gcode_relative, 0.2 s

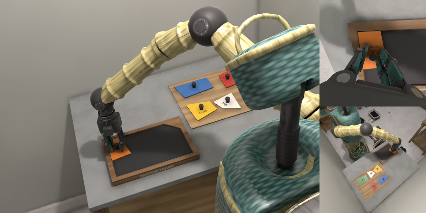R 714 273 50, 0 0 -100, -44 -90 0, 33. Camera -425 404 1129, 74 -22 -64, -39 -91 -14

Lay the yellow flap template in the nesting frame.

G91 G1 X0.3 Y0.0 Z1.2
